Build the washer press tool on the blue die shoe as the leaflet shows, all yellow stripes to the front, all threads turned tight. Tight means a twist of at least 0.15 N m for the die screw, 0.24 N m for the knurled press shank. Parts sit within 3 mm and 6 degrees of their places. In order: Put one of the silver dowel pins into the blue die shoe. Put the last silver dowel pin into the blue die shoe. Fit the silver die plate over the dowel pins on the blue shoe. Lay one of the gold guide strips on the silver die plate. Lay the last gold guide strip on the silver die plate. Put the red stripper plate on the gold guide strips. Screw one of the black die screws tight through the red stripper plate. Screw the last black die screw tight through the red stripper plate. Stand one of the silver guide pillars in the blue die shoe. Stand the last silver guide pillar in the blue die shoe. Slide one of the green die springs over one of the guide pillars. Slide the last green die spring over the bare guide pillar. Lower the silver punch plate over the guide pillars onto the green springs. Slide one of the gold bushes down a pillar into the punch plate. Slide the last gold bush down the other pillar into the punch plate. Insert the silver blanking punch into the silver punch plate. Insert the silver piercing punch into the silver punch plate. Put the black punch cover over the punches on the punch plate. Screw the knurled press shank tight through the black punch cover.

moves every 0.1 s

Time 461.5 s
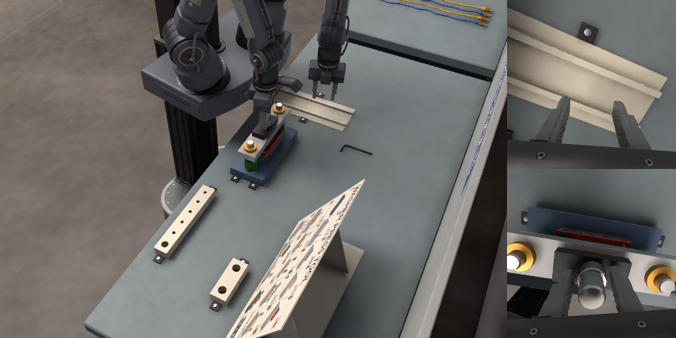C547 R506763533500600500480500402041e480634555 L555782583499600500598501482048e563651613

R499499501500453500500
R499499500500445500500
R499499500500445500500
R499500500500445500500
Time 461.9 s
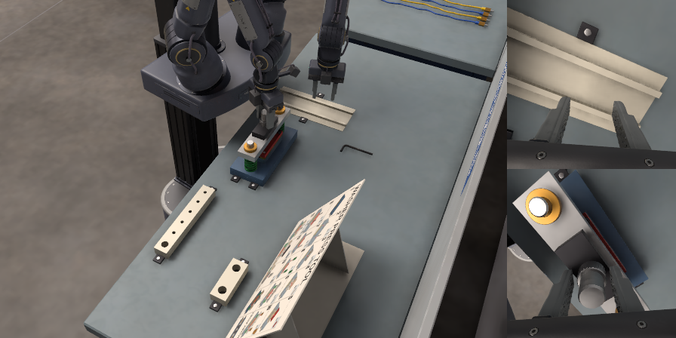C547 R506763533500600500560500420041e476634548 L555782583499600500598501482048e563651613

R499500501500446500500
R500499501500446500500
R500499501500446500500
R499500500500445500500
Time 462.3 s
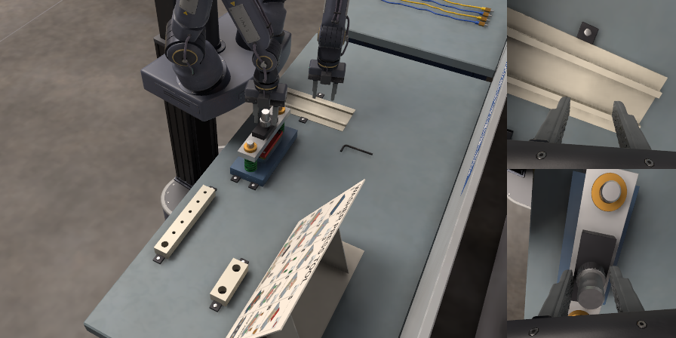C547 R506763533500600500598500480041e472634541 L555782583499600500598501482048e563651613

R498500500500446500500
R499499501500445500500
R499499501500445500500
R499499501500446500500
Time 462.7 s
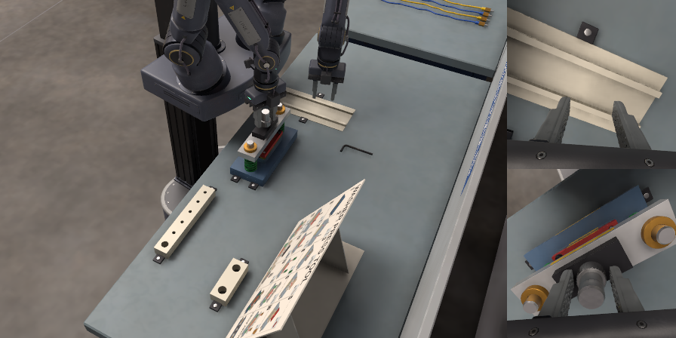C547 R506763533500600500574500567041e469635535 L555782583499600500598501482048e563651613

R499500501500445500500
R500500500500445500500
R500500500500445500500
R499499501500445500500
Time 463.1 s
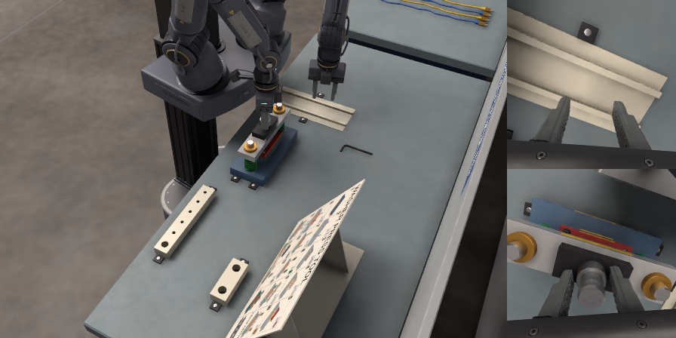C547 R506763533500600500500500600041e466637529 L555782583499600500598501482048e563651613

R499499501500445500500
R499500501500446500500
R499500501500445500500
R499499501500446500500
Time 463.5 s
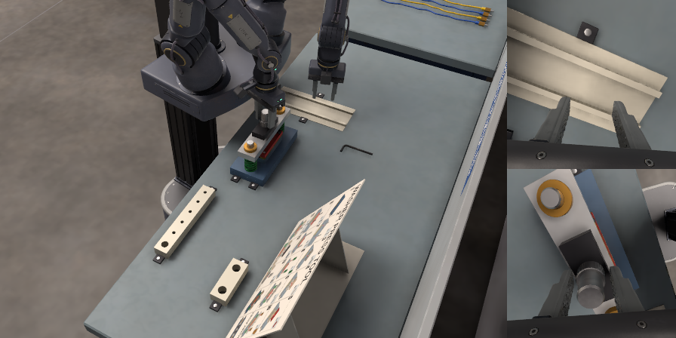C547 R506763533500600500426500567041e464639524 L555782583499600500598501482048e563651613

R499499500500444500500
R500500500500446500500
R500500501500445500500
R499500501500444500500
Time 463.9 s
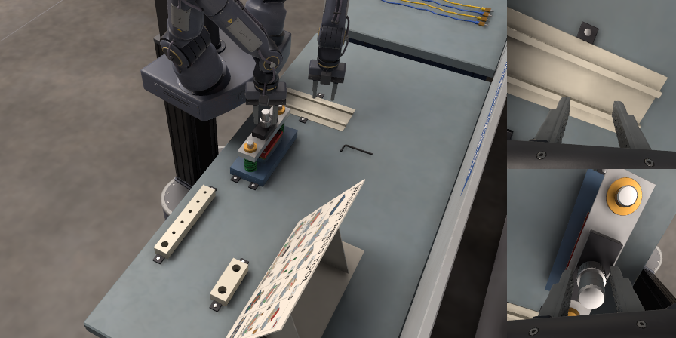C547 R506763533500600500400500490041e462641519 L555782583499600500598501482048e563651613

R499499501500444500460
R499499501500445500500
R500499500500449499500
R500500500500469499500
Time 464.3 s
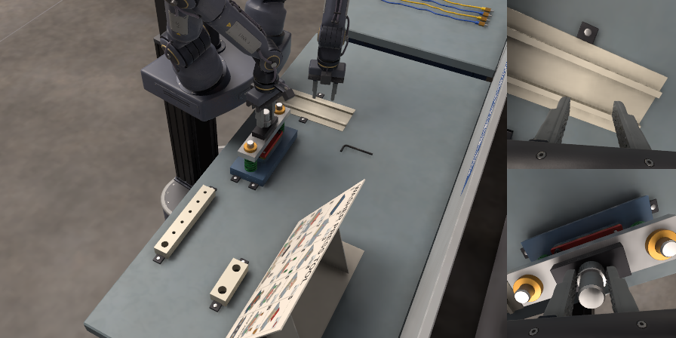C547 R506763533500600500436500424032e460644515 L555782583499600500598501482048e563651613

R499500501500489500500
hold
hold
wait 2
R499500501500524500500
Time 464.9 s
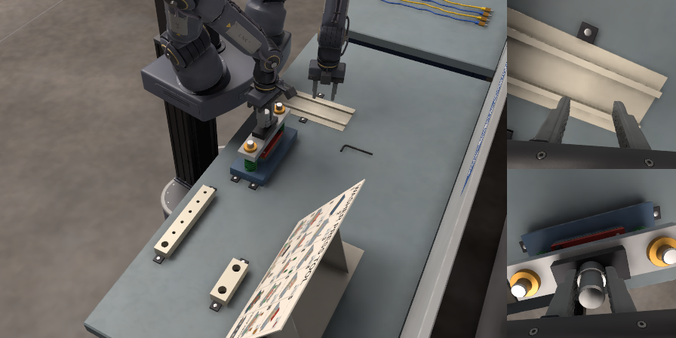C547 R506763533500600500439500421032e459644514 L555782583499600500598501482048e563651613

R499500501500547500500
R499500501500554500500
R499500501500554500500
R499500501500555500500
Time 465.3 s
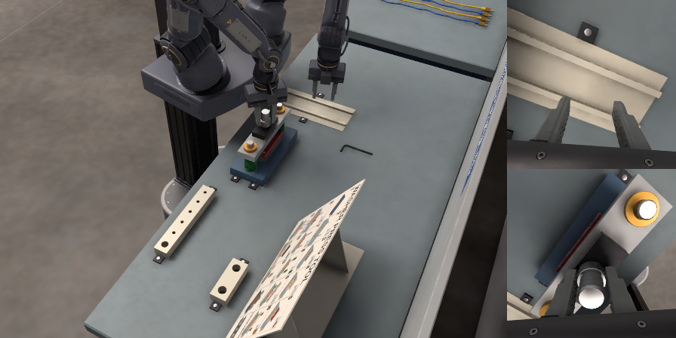C547 R506763533500600500401500485032e461642518 L555782583499600500598501482048e563651613

R499500501500555500500
R499500501500555500500
R499500501500556500500
R499500501500556500500
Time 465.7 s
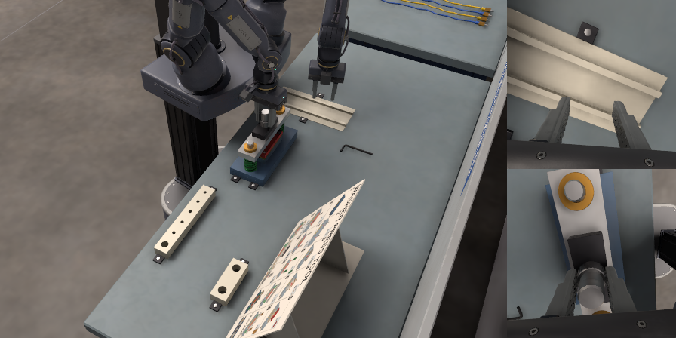C547 R506763533500600500423500564032e463639523 L555782583499600500598501482048e563651613

R499500501500554500500
R500500501500555500500
R500500501500556500500
R500500501500554500500
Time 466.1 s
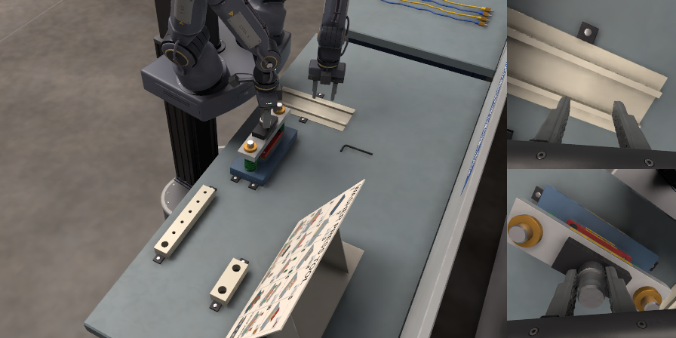C547 R506763533500600500496500600032e466637528 L555782583499600500598501482048e563651613

R500500501500555500500
R500500501500555500500
R500500501500555500500
R500500501500555500500e506498509
